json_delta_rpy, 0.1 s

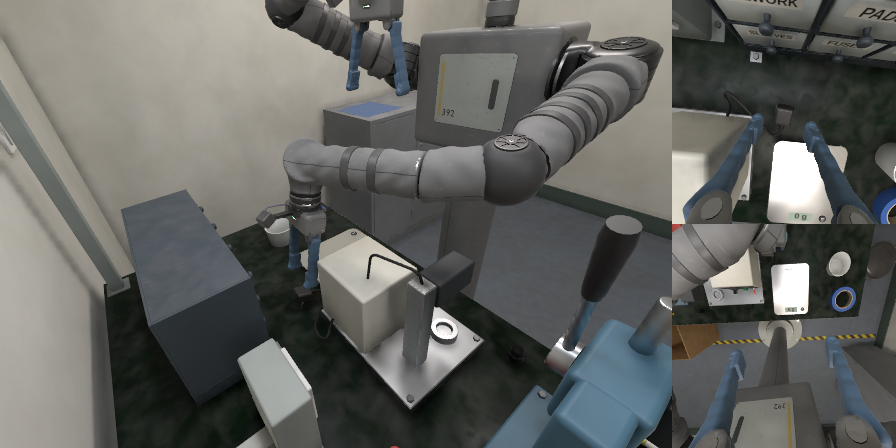R 327 -94 439, 0 0 -100, 3 -100 0, 124. L 583 -82 93, 19 -1 -98, -14 -99 -1, 64. Camera 842 383 553, -52 -66 -54, -75 65 -7

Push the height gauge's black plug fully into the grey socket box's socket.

{"left": {"position": {"x": 0.0, "y": 0.0, "z": -2.1}, "grip": 0.43}}
